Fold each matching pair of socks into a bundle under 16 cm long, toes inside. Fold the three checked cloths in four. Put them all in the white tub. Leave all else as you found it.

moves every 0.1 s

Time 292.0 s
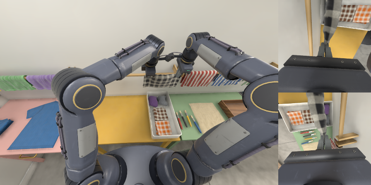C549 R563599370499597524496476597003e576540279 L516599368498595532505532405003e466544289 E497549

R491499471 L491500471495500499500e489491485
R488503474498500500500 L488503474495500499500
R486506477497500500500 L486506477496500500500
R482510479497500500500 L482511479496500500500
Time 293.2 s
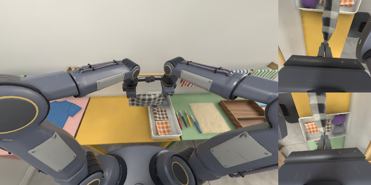C549 R538618345500599514496486599003e576539271 L490619342499599516505516401003e444537274 E497549

R473525484498499500500 L473525484496500500500
R474524484497500500500 L475524484497500500500
R476523483497500500500 L476523484497500500500
R476522483496500500500 L476522483496500500500
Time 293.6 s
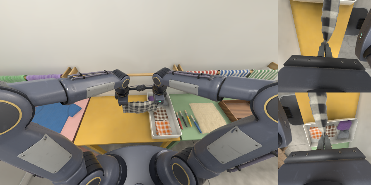C549 R527629338500600510495490599003e572539277 L480629336499599511505511401003e439537271 E497549

R476521483496500501500 L476522483495500500500
R475522482495500500500 L475523482495500500500
R475522483496500500500 L475522482496500500500
R474523482496500500500 L474523482496500500500
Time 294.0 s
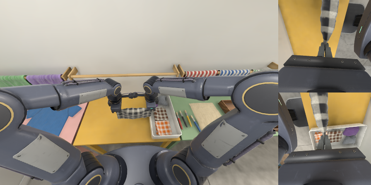C549 R517639331500600504495496600003e566539284 L469639329500600504505504400003e435537270 E497549

R475523482496500500500 L475523483495500499500
R476524483495500500500 L476524483495500500500
R477525484495500500500 L477524484496500500500
R479525485495500501500 L480525485496500500500
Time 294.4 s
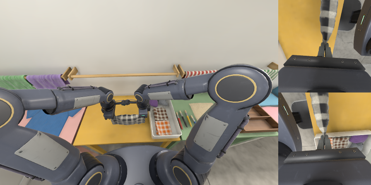C549 R507649324501600497496503600003e558542293 L459649322500600498505498400003e433538271 E497549

R482524486496500501500 L482525487496500500500
R485526488496500500500 L485526488495500500500
R487528490496500500500 L487527489495500500500
R490529492495500500500 L490529491496500500500e508507527
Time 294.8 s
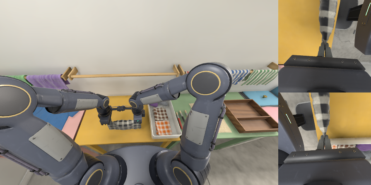C549 R500661319501600491496509599003e549546301 L452661317501600491505491401003e433540278 E497549

R493529492495500500500 L493530493496500500500e509510530
R496529493495500500500 L496529494496500500500e508513532
R497526495496500500500 L497525495496500500500
R498518497 L498518496497500500500
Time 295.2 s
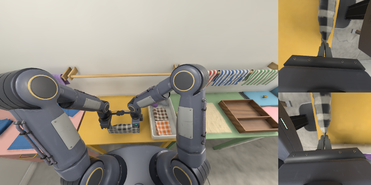C549 R497673317501599484496516599003e542553310 L450673314501599485505485401003e437545291 E497549

R499511498499500500500 L500511498
R501505498 L501504499
L501501499500500500500
hold
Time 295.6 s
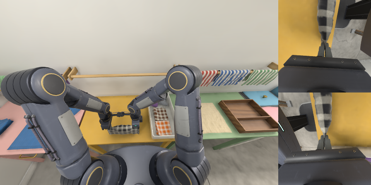C549 R497676316501598483496517598003e540555312 L450676314501599483505483402003e437547294 E497549

hold
hold
hold
L501499500
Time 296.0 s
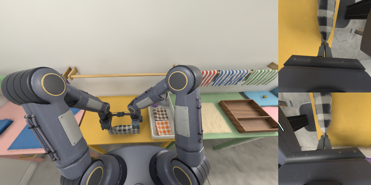C549 R497676316501598483496517598003e540555312 L450676314501599483505483402003e437547294 E497549

R502499500
hold
hold
R500500499
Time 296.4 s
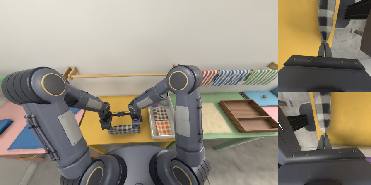C549 R497676317501598483496517598003e540555312 L450676314501599483505483402003e437547295 E497549

hold
R500500499 L501500499
R501502499 L501502500
R501505500499500500500 L500504500499500500500
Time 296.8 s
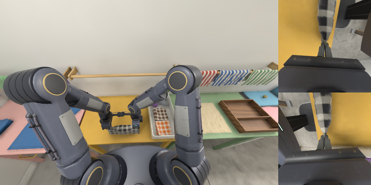C549 R497677317501598483496518598003e540555312 L450677315501599483505483402003e437547295 E497549

R500509501498500501500 L500507501498500500500
R500511502498500501500 L500510502498500500500
R500511504498500500500 L500511504497500500500
R500510506497500500500 L500510506497500500500
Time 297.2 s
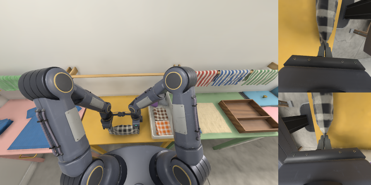C549 R497681318501598479495521598003e539559316 L450681316501598479505479402003e438551300 E497549

R500509508496500500500 L500508509497500500500
R501508510496500500500 L500507511497500500500
R500506512496500500500 L499506512496500500500
R499505514497500500500 L499505513496500500500
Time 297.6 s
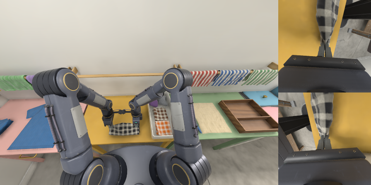C549 R497685323501596473495527596003e540564321 L449685321501597474505474404003e438555306 E497549

R500506513497500500500 L500505513496500500500
R500507512496500500500 L500507512496500500500
R500507511495500500500 L500507511495500500500
R500507511494500500500 L500508511494500500500
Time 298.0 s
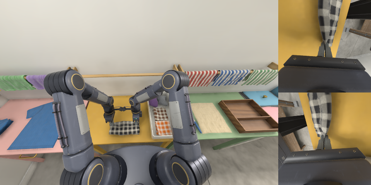C549 R497687328501595468495532595003e541571326 L449687326501595468505468405003e438561312 E497549

R500508510493500500500 L500508511494500500500
R500509510493500500500 L500508510494500499500
R500509510494500500500 L500508510494500499500
R500509510494500500500 L500509510494500500500
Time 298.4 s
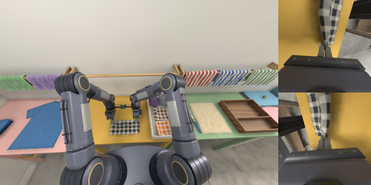C549 R497691333501591458495542591003e541579331 L449691331502591459504459409003e437568318 E497549

R500509510494500499500 L500509510494500500500
R500509510495500499500 L500509509494500500500
R499509509495500500500 L500510509495500500500
R500510509495500500500 L500510509496500500500
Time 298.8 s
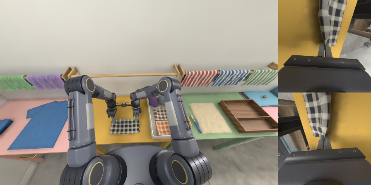C549 R496696338502587451496549587003e540587335 L449696335502587451504451413003e438576323 E497549

R500510509496500500500 L500510509496500500500
R500510509496500500500 L500509509496500500500
R500509507496500500500 L500508508496500500500
R501507506497500500500 L500507506496500500500
